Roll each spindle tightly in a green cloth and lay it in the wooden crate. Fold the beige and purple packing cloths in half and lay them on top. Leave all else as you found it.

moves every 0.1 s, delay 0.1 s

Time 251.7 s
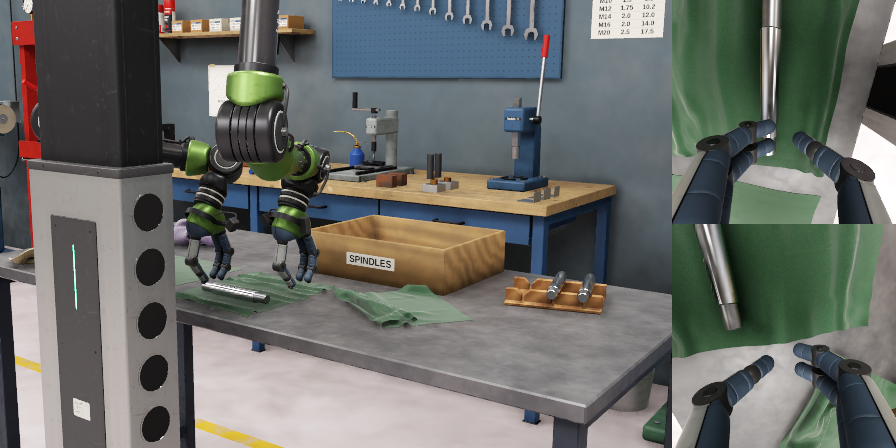C510 R481600667510599512562484577021t500480645i512519647m488519647e467520592 L435601681506600507437509423019t500519645i512482646m488483647e360521683

R460503471495500504500 L474502502499499502500
R459504474495500504500 L474503502499500502500
R461507478495500504500 L477505501
R465509481496500504500 L479507500499500501500
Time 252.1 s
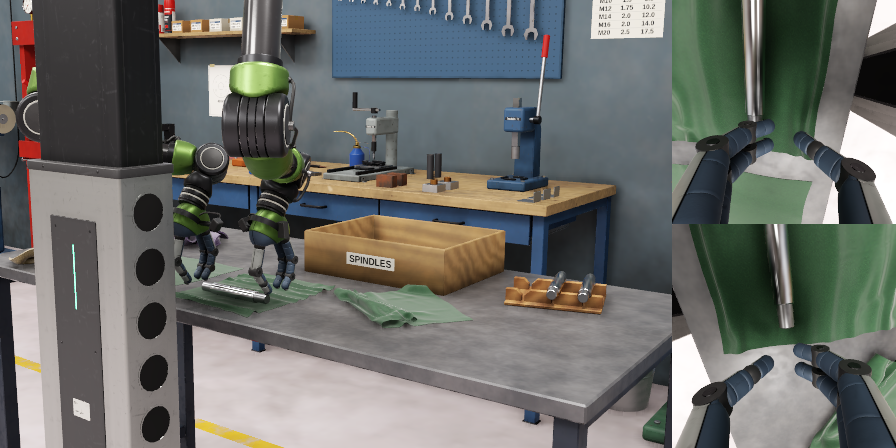C510 R469601656507599508563490577021t500480645i512519647m488519647e471518584 L426601682504600505437507422020t500519645i512481646m488482647e354519681

R472511486 L485509498
R479512489 L489510497
R488509493 L494508497
R494505497
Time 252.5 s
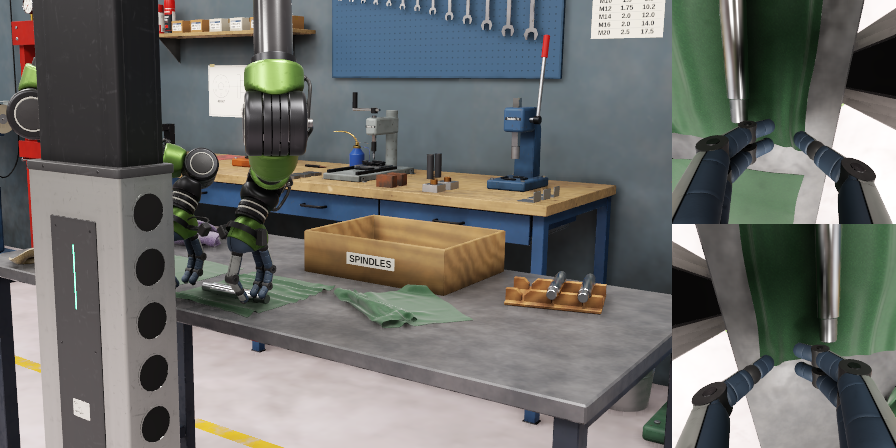C510 R459604651504600504563494578021t500480645i512519647m488519647e478517582 L421604681503600504437506422020t500519645i512481646m488482647e350518680

hold
L500500500
hold
hold
R501504501499500501500 L501504500499500501500
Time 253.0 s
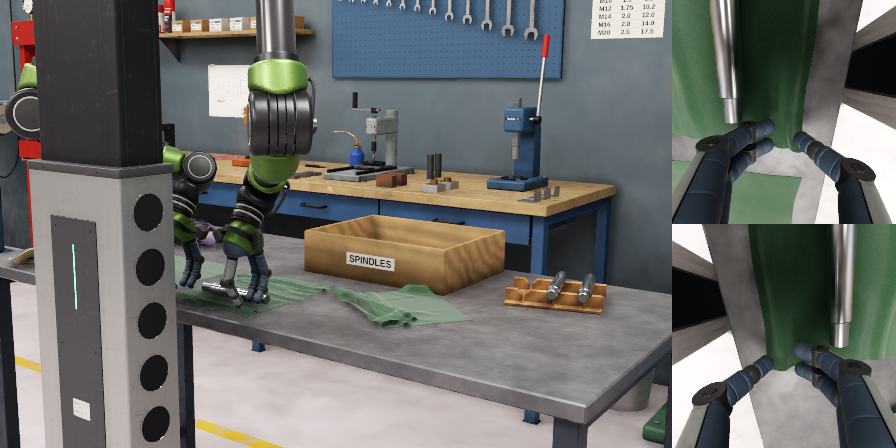C510 R458605650503600504563495578021t500480645i512519647m488519647e479517582 L420605681503600504437506422020t500519645i512481646m488482647e350517680

R501508501498499502500 L501508500498499501500
R501510501 L501510501
R500510501 L500510501498499501500
R500507501 L500508500
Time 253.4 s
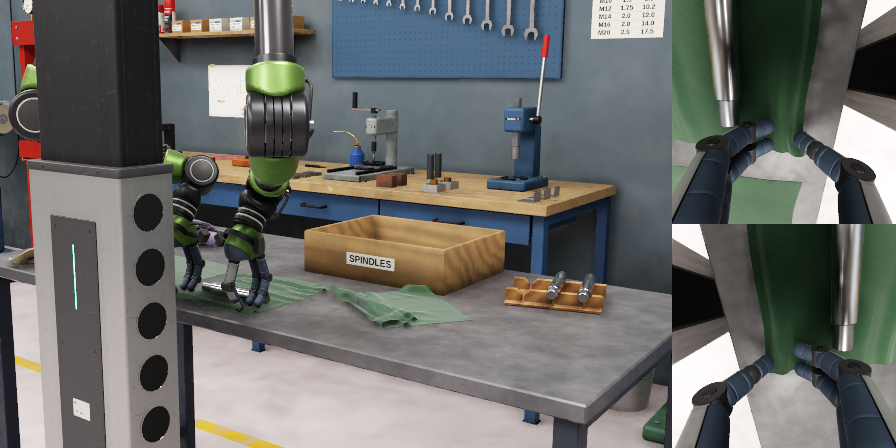C510 R458608650502600503562497578021t500480645i512519647m488519647e477518584 L420608681502600503438504422020t500519645i512481646m488482647e351518680

R500505501
L500503499
hold
hold
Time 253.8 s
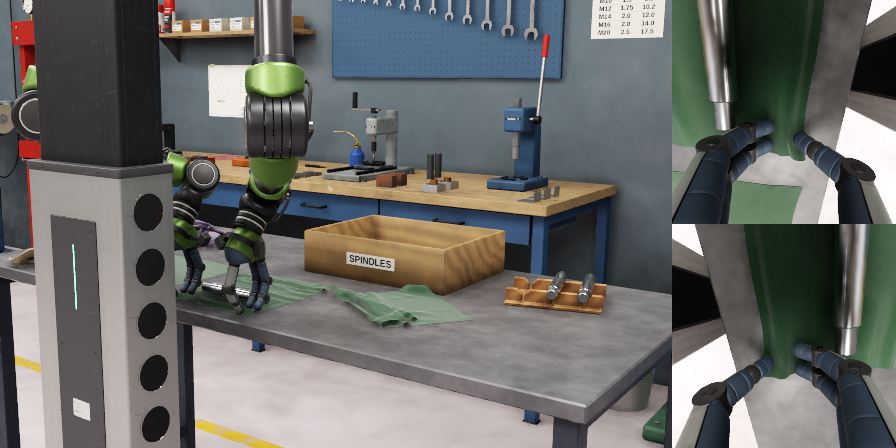C510 R458609651501600502562497578021t500481645i512519647m488519647e477518585 L420609681502600502438502422019t500518645i512481646m488482647e352518679

Lt500502501
hold
Rt500499501
R501501500t500504501i500494500m500495500 L500501501t500497501i500505500m500505500
R502501501 L501501502
R503502502t500505500i500494500m500495500 L502501503t500496500i500505500m500505500
R503502503t500505500i500494500m500495500 L503502504t500496500i500505500m500505500
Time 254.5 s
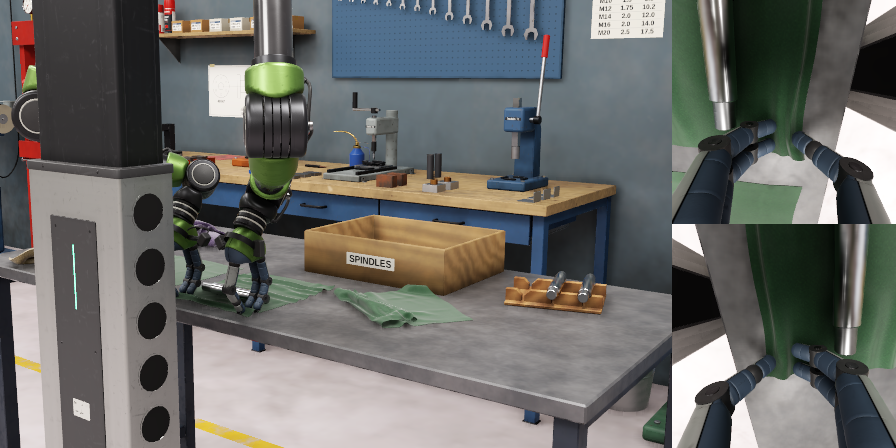C510 R458609651501600502562497578014t500484645i512515647m488516647e477518585 L420609681502600502438502422014t500516645i512484647m488485647e353519679

R503502504t500505500i500494500m500495500 L503502504t500496500i500505500m500505500
R503501504i500494500m500495500 L503501504t500496501i500505500m500505500
R503501504t500504501i500494500m500495500 L503501504t500497501i500505500m500505500
R503501504t500504501i500494500m500495500 L503501504t500496501i500505500m500505500
